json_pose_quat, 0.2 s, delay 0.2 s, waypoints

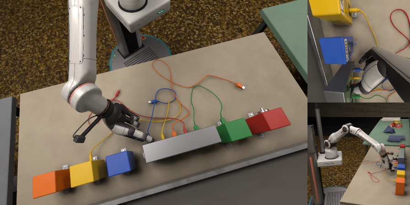R 731 -397 901, 81 44 -39, -32 -24 -92, 64, tips 20 9 177, 22 127 178, 9 62 106, -14 57 94, -30 55 85. Base. Camera 815 -380 1510, -29 16 -94, 60 80 -4
{"arm": {"position": [0.731, -0.397, 0.901], "rotation": [0.465, -0.729, 0.407, -0.294], "gripper": 0.064, "thumb": [0.020, 0.009, 0.177], "index": [0.022, 0.127, 0.178], "middle": [0.009, 0.062, 0.106], "ring": [-0.014, 0.057, 0.094], "little": [-0.030, 0.055, 0.085]}, "base": [0.000, 0.000, 0.000]}

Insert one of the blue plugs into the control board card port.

{"arm": {"position": [0.732, -0.385, 0.903], "rotation": [0.359, -0.811, 0.367, -0.282], "gripper": 0.046, "thumb": [0.022, 0.020, 0.176], "index": [0.021, 0.111, 0.176], "middle": [0.009, 0.062, 0.104], "little": [-0.030, 0.055, 0.084]}}
